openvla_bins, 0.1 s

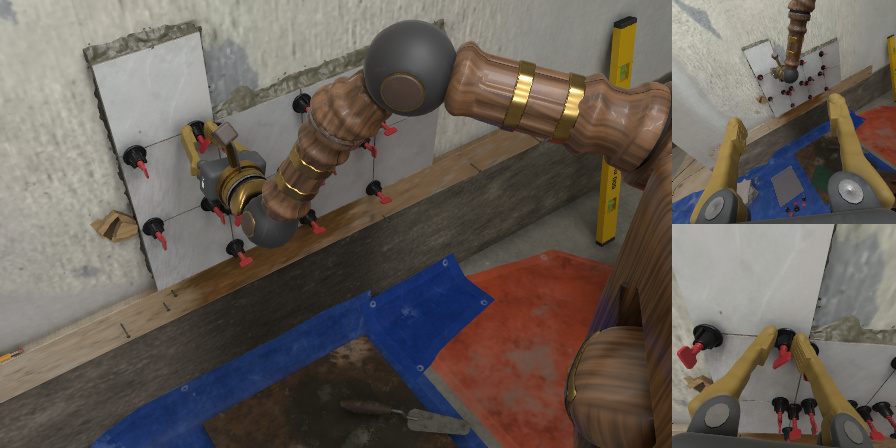R -198 -129 1026, -54 -60 59, 83 -26 50, 19. L -21 222 592, -20 -65 73, 98 -9 19, 100. Camera 1373, 0 -70 -72

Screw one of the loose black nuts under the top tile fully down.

128 128 128 128 128 129 25 128 128 128 128 128 128 255
